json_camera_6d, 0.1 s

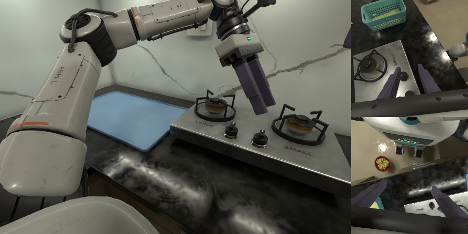R 173 -33 60, 0 88 48, -59 -39 71, 128. L 210 -29 372, 42 91 5, -69 35 -63, 48. Base. Head 54 29. Camera 353, 0 -88 -48
{"right": {"position": [0.173, -0.033, 0.060], "rotation": [-0.807, 0.284, -0.518, -0.591, -0.390, 0.706], "gripper": 0.128}, "left": {"position": [0.210, -0.029, 0.372], "rotation": [0.588, -0.230, -0.775, -0.694, 0.349, -0.630], "gripper": 0.048}, "base": [0.000, 0.000, 0.000], "head": [0.938, 0.501]}

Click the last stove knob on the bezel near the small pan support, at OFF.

{"right": {"position": [0.173, -0.033, 0.060], "rotation": [-0.807, 0.285, -0.517, -0.590, -0.390, 0.706], "gripper": 0.128}, "left": {"position": [0.180, -0.036, 0.345], "rotation": [0.588, -0.230, -0.776, -0.696, 0.345, -0.630], "gripper": 0.048}, "base": [0.000, 0.000, 0.000], "head": [0.936, 0.501]}
